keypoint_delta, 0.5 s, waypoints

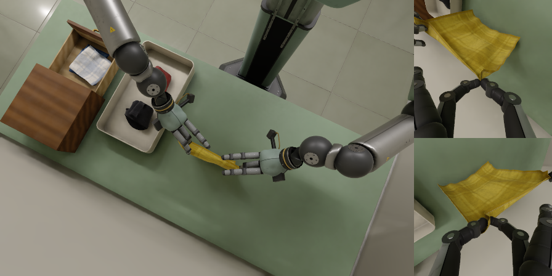R -81 753 101, 26 81 -52, 68 -54 -49, 0, tips 0 0 139, 23 99 132, 0 16 145, -23 49 147. L 127 741 -1, -59 78 -19, 81 58 -13, 0, tips 0 4 145, 23 -102 129, 0 -12 144, -23 -104 128. Base. Camera 1783, 0 99 14, 100 0 0

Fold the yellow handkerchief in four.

R477517455502505508503506509t500504498i500500500m500485494r500500500 L477517453504504510504506512t500489494m500514494r500500500 B500500500
